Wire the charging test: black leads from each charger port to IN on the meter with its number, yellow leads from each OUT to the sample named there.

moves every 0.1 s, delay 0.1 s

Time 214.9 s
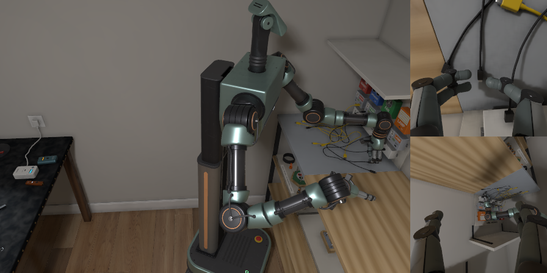C536 R627700448558558558429500570126t500425646i512574647m488574647e524705419 L710764558505600499511500599022t500521630i512481631m488481631e631706580

hold
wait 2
L499506501500498499500
L499513502500496499500t500496498i500503498m500503498
L499517503500495499500t500497500i500502500m500502500
L499516502500496500500t500495498i500504498m500504498
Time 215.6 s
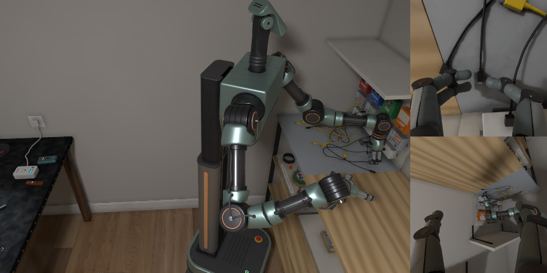C536 R627700448558558558429500570126t500425646i512574647m488574647e524705419 L710768558505600500507500600019t500519629i512482630m488482630e630706580

L499512501500498500500t500491496i500508497m500508497
L499508501t500499500i500502500m500502500
L499503501t500503502i500498502m500498502
Lt500506503m500495502
Lt500504502i500495503
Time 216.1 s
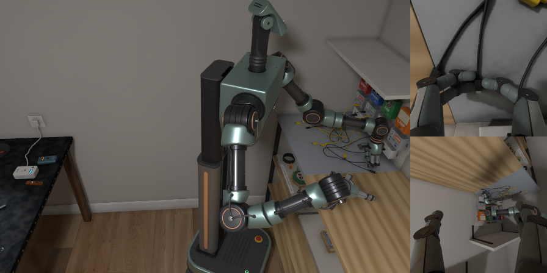C536 R627700448558558558429500570126t500425646i512574647m488574647e524705419 L710772558506600500505500600012t500515628i512487629m488485630e631706579

Lt500503502i500495503m500498501
Li500495503
L499502500t500503502i500495503
L499503501t500499501i500499502m500502500
L499504501t500495501i500503502m500505500
Li500504501
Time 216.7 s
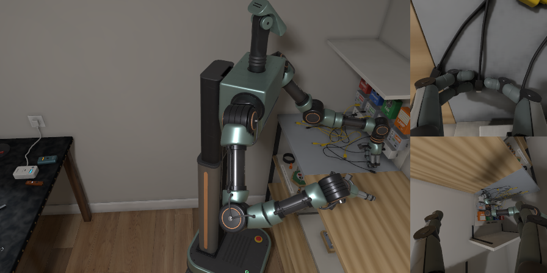C536 R627700448558558558429500570126t500425646i512574647m488574647e524705419 L710772558506600500505500600016t500517629i512485630m488484631e631706579

Lm500505500
Lt500497500i500504501m500505500
Lt500502500i500504501m500499500
Li500499501m500501500
Lt500495497i500503498m500506497
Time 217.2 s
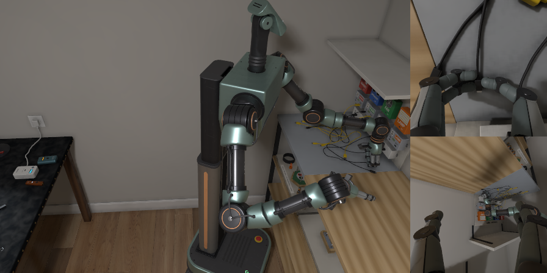C536 R627700447558558558429500570126t500425646i512574647m488574647e524705419 L711772558506600500505500600008t500514629i512490630m488488631e631705579

Lt500487492i500509495m500512493
Lt500481487i500514492m500517490
Lm500516491
Lt500484490
hold
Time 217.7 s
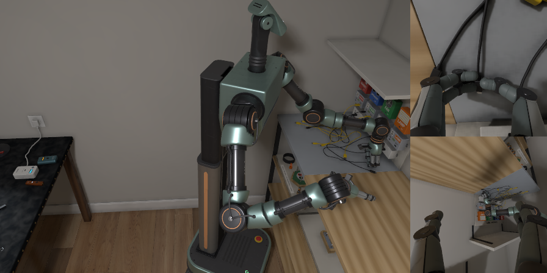C536 R627700447558558558429500570126t500425646i512574647m488574647e524705419 L711772558506600499505500600003t500511627i512491628m488489629e631706579

Lt500484490
hold
Li500514493
L498502502t500488492i500510495m500513493
L498501502t500497498i500502499m500504497
Lt500506502i500494502m500496500
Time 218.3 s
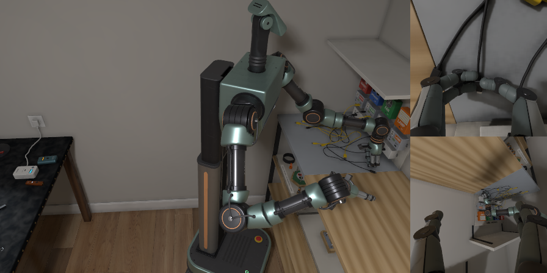C536 R627700447558558558429500570126t500425646i512574647m488574647e524705419 L711772558506600500505500600004t500511627i512491629m488489630e631706579

Lt500507503i500492502m500494501
Lt500507503i500491503m500494501
Lt500506502i500492503m500495501
Lt500505502i500493503m500496501
Lt500504502m500499501
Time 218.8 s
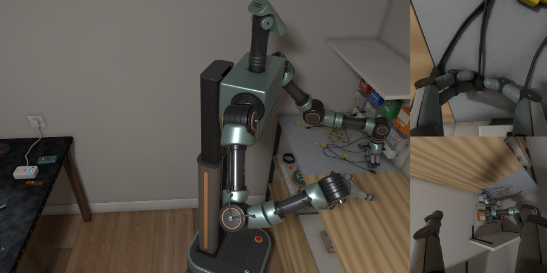C536 R627700448558558558429500570126t500425646i512574647m488574647e524705419 L711772558506600500505500600018t500519629i512484629m488482631e631706579

Li500495503
L499502501500500502500
L500501501500500507500m500501500
L501499502501500510500i500496503
L501499502501500507500t500501502
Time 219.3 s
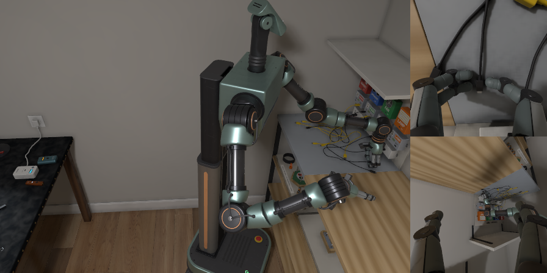C536 R627700448558558558429500570126t500425646i512574647m488574647e524705419 L711772558498600500505500600021t500520630i512481631m488483631e636700577

L499499501500500503500t500500501
L498500501t500499500i500499501
Lt500497498i500503498m500502499
Lt500494497i500505497m500504498
Lt500499499i500502499m500499500
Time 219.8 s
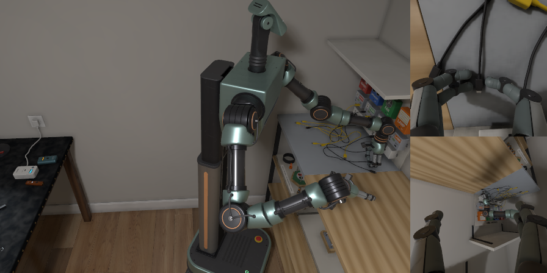C536 R627700448558558558429500570126t500425646i512574647m488574647e524705419 L711772558495600500505500600016t500517629i512482630m488485630e637699576

Lm500498501
L499498500500500499500t500502501i500500501
L498498501500500497500
L498498501500500496500
L498499501
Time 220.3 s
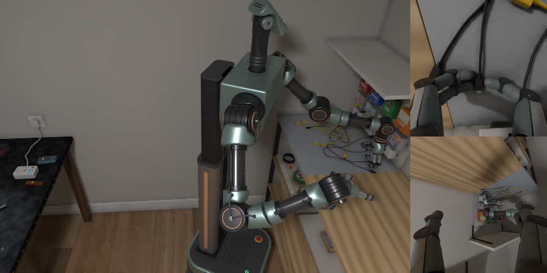C536 R627700448558558558429500570126t500425646i512574647m488574647e524705419 L711772558499600500505500600018t500518629i512483631m488483631e635701578

hold
hold
hold
Lt500495500i500505500m500505500
hold
Lt500495500i500505500m500505500
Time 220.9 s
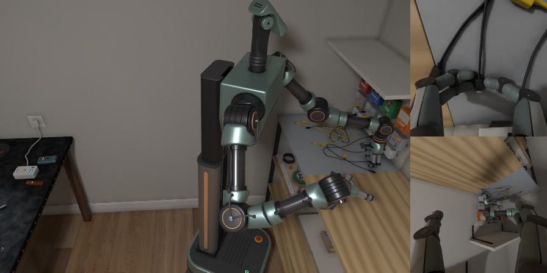C536 R627700448558558558429500570126t500425646i512574647m488574647e524705419 L711771558499600500505500600011t500515629i512487631m488486631e635702578

Lt500496500i500505500m500505500
Lt500502500i500505500m500501500
Li500503500
Lt500493495i500506496m500507496
Lt500484490i500511492m500513492
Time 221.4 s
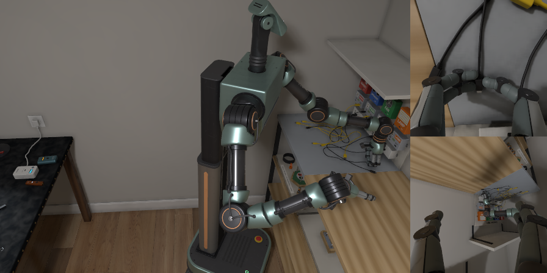C536 R627700448558558558429500570126t500425646i512574647m488574647e524705419 L711771558499600500505500600007t500514629i512492631m488489631e634702578

Lt500480486i500515489m500517489
Lt500481487i500514491m500517490
hold
Lt500481486i500514491
Lt500481486m500518489
Li500515491
hold
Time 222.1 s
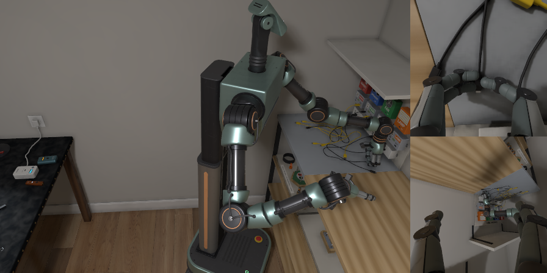C536 R627700448558558558429500570126t500425646i512574647m488574647e524705419 L711771558499600500505500600004t500512629i512493630m488489631e635702578

L499493501
L499481501
L500466502500499499500
L500453505500498497500
L503446513500496495500
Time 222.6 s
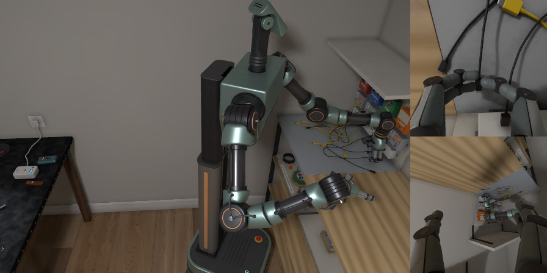C536 R628700448558558558429500570126t500425646i512574647m488574647e524705419 L711759559501600500503500600004t500512629i512493630m488489631e633703580

L506443522499493492500
L514454526500493492500
L523475523500495494500
L527495515500497497500
L523505507
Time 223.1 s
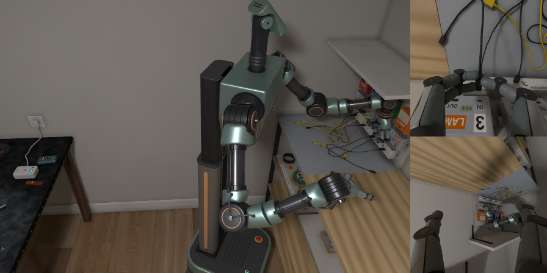C536 R627700448558558558429500570126t500425646i512574647m488574647e524705419 L720742570512599501494500600004t500512629i512493630m488489631e637699587

L514506502
L505503500
L500500500500500499500
hold
L498499501
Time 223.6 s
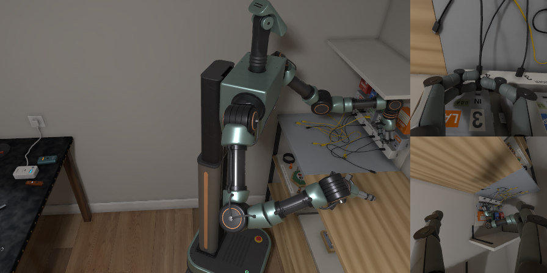C536 R627700448558558558429500570126t500425646i512574647m488574647e524705419 L724744570513599501493500600004t500512629i512493630m488489631e639696586

hold
hold
hold
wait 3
L500499500
L502499500
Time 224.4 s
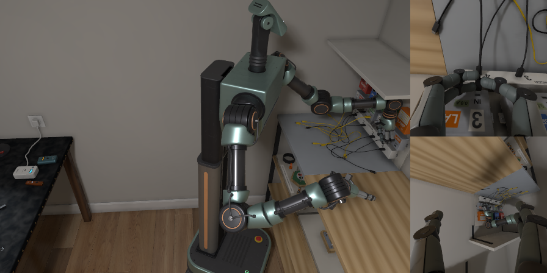C536 R627700448558558558429500570126t500425646i512574647m488574647e524705419 L724744570513599501493500600004t500512629i512493630m488489631e639696586

L503499500
L504499500
L504499501
L504498501
L505499501
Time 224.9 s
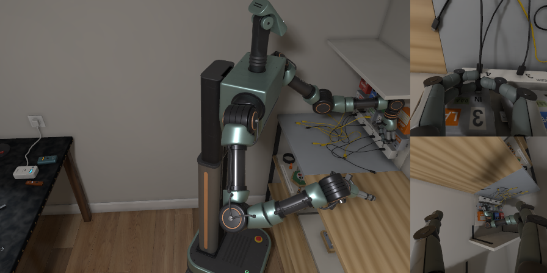C536 R627700448558558558429500570126t500425646i512574647m488574647e524705419 L726744570512599501493500600004t500512629i512493630m488489631e641694585

L506499501
hold
hold
hold
L504498501
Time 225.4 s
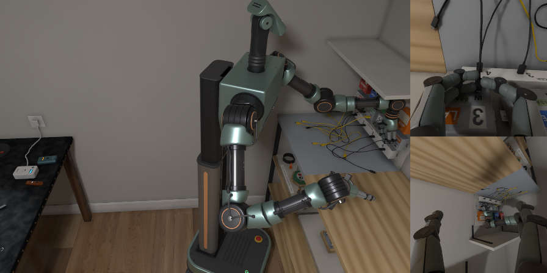C536 R627700448558558558429500570126t500425646i512574647m488574647e525705419 L727744570512599501493500600004t500512629i512493630m488489631e642693584

L505497501
L506497501
hold
L505497501
hold
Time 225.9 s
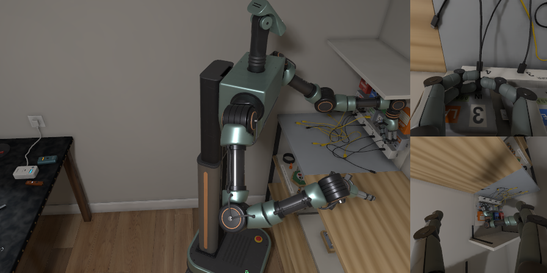C536 R627700448558558558429500570126t500425646i512574647m488574647e525705419 L727744570512599501493500600004t500512629i512493630m488489631e643692584

hold
hold
hold
L505498501
L506498501
hold
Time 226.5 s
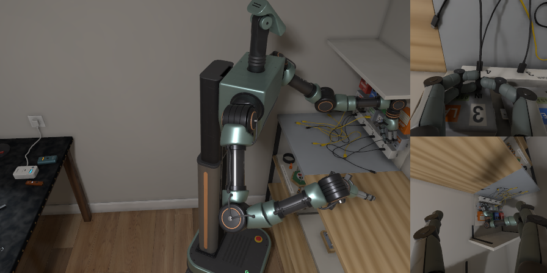C536 R627700447558557558429500570126t500425646i512574647m488574647e525705419 L728744570512599501494500600004t500512629i512493630m488489631e643691583

hold
L504498501
L502498501
Lt500486490i500509493m500513492
Lt500497497i500499498m500503497
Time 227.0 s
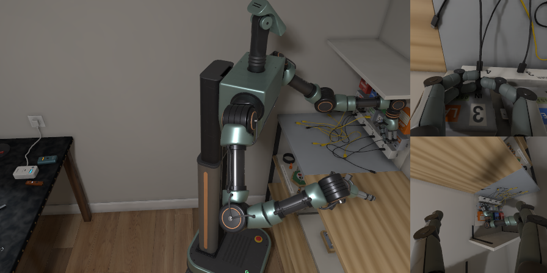C536 R627700448558558558429500570126t500425646i512574647m488574647e525705419 L728744570512599501494500600004t500512629i512493630m488489631e643692584

Lt500505500i500491501m500495500
Lt500507501i500490501m500494500
L500499501t500507501i500491501m500494500
Lt500503500i500496500m500494500
Li500499500
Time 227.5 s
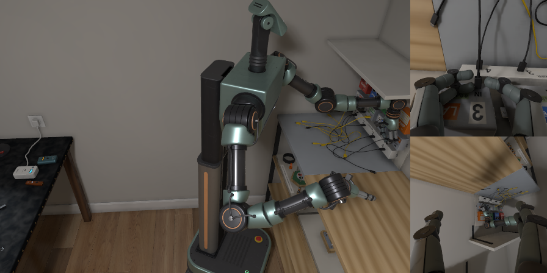C536 R628700448558558558429500570126t500425646i512574647m488574647e524705419 L728743570513599501494500600018t500519630i512483630m488484630e643692584

L498498500t500502500i500497500m500493501
L490493499m500494501
L480488499500502500500i500498500m500495501
L468488501500510500500m500500501
L461490502500519501500m500502500
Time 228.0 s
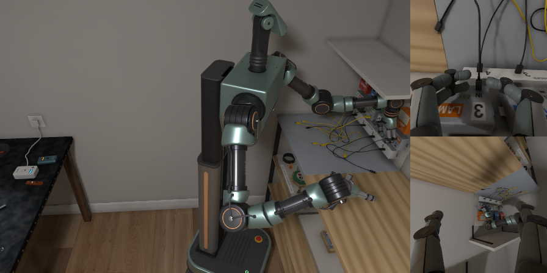C536 R628700447558558558429500570126t500425646i512574647m488574647e524705419 L721740570513599500499500600025t500521629i512480630m488477631e638698588

L460498504500529502500m500503500
L466505504500536502500
L471510504501539502500
L473512504501539502500
L475512504501538501500
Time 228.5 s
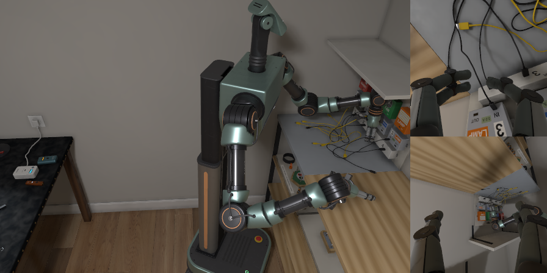C536 R627700448558558558429500570126t500425646i512574647m488574647e524705419 L704742571509599494556500583024t500521630i512480630m488480631e627707599

L475512504501539501500
L475512504501539501500
L475513504501539501500
L474515504501539501500
L474518504501538501500
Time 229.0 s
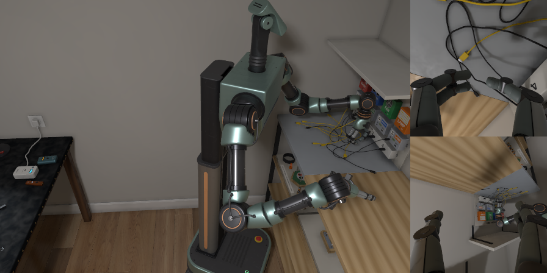C536 R627700448558558558429500570126t500425646i512574647m488574647e524705419 L691750573503600492596500527024t500521630i512480630m488480631e618711606

L477522504501533501500
L483524503501525500500
L490523502501515500500
L495518501
L498510500
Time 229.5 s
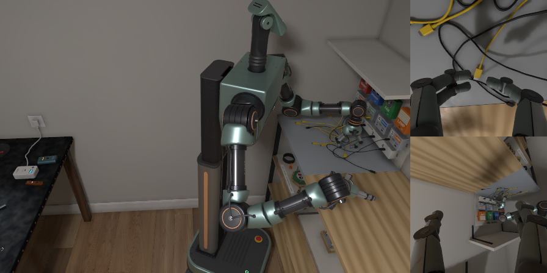C536 R627700448558558558429500570126t500425646i512574647m488574647e524705419 L684762574499600493599500489024t500521630i512480630m488480631e612715608

L499504500
hold
hold
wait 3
L499507499500502500500
L500515497500504500500
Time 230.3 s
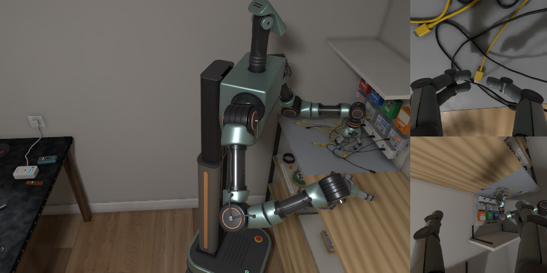C536 R627700448558558558429500570126t500425646i512574647m488574647e524705419 L684763574499600493599500489024t500521630i512480630m488480631e611715607

L499519497500505500500
L500518497501505499500
L499514499
L499510500
hold
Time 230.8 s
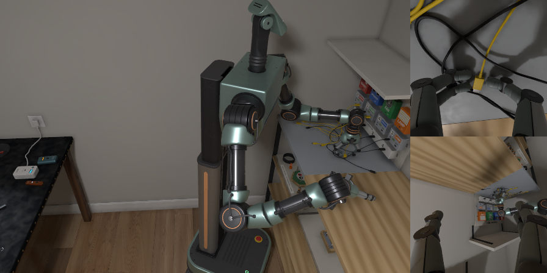C536 R627700448558558558429500570126t500425646i512574647m488574647e524705419 L684772573499600494598500483023t500521629i512481630m488480631e610717603

L499502500
Li500499501
hold
Li500499502
hold
L499503500t500496500i500503501m500504500
Li500504501m500505500
Lt500496500m500505500
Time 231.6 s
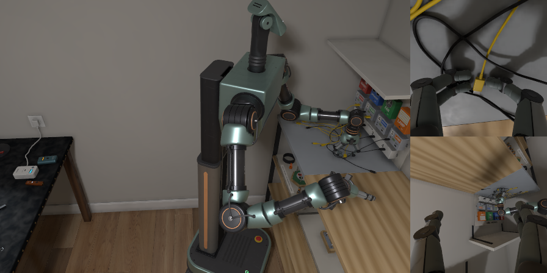C536 R627700448558558558429500570126t500425646i512574647m488574647e525705419 L684772573499600495598500483020t500519629i512482629m488482630e610717603

Lt500497500i500504501m500505500
Li500504501m500505500
Lt500503500m500499500
Li500504501m500499500
hold
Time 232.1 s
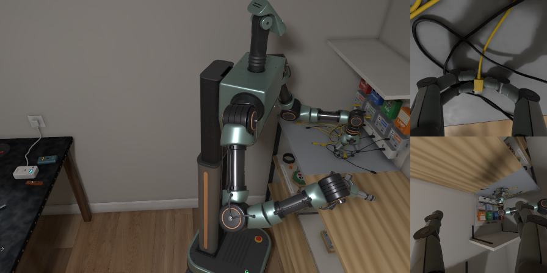C536 R627700448558558558429500570126t500425646i512574647m488574647e525705419 L684772573499600495598500483014t500518629i512488629m488485630e610717603

L500502501t500501501i500503502
Li500503502
Li500503502
Li500504501
Li500504501
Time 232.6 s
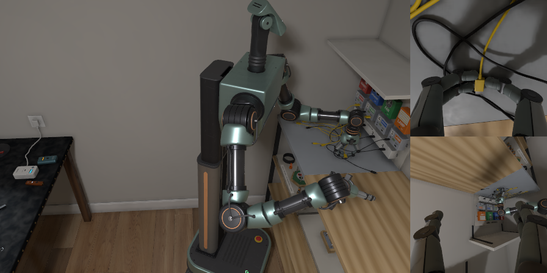C536 R627700447558558558429500570126t500425646i512574647m488574647e525705419 L684772573499600495598500483012t500518629i512492629m488485630e610717603

Li500504501
Lt500495499i500501500m500503500
Lt500487494i500507496m500509496
Lt500480489i500512492m500515492
Lt500480487i500515491m500515491
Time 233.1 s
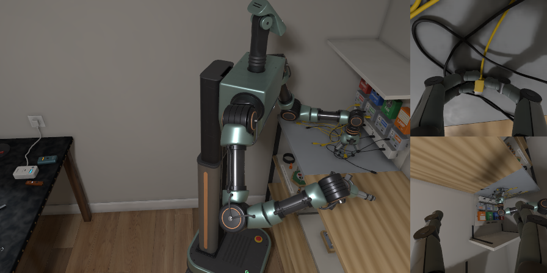C536 R627700447558558558429500570126t500425646i512574647m488574647e525705419 L684772573499600495598500483008t500516628i512494629m488487629e610717603

hold
Lm500515492
Lt500480487
Li500516491m500516492
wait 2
L499499504
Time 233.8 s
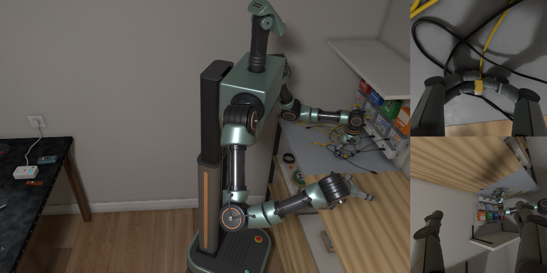C536 R627700448558558558429500570126t500425646i512574647m488574647e525705419 L684772573499600495598500483007t500515629i512494629m488487630e610717603

L500496507
L500492508
L500487506t500480486i500518489m500517490
L499479503
L500472500500498500500
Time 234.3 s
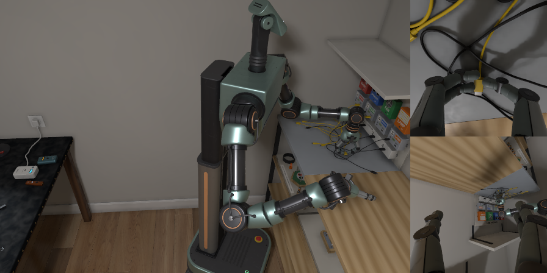C536 R627700448558558558429500570126t500425646i512574647m488574647e524705419 L684767575499600494599500483007t500515629i512494631m488487630e611716606

L505464496499490500500
L511461493499480501500
L517465489498469500500
L521474486498463500500
L522481485498460500500
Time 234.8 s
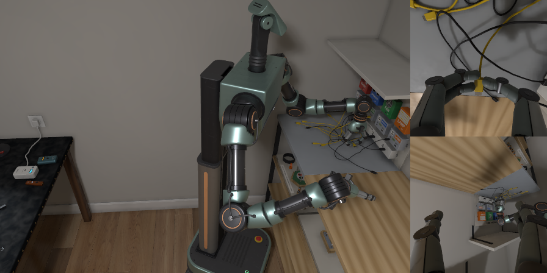C536 R627700448558558558429500570126t500425646i512574647m488574647e524705419 L691750571502600492597500523007t500515629i512494631m488488630e619712604

L522484485499459500500
L521486485499458499500
L522486485499458498500
L522487485499459498500
L522487485499459498500
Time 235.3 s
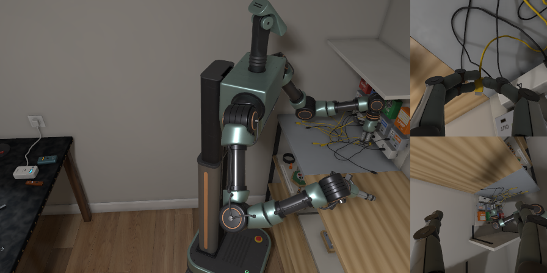C536 R627700448558558558429500570126t500425646i512574647m488574647e524705419 L703743563508600494557500582007t500515629i512494631m488488630e627708592

L526488485499458498500
L529491485499460498500
L532498488500467498500
L531505493500476499500
L526509497500487499500
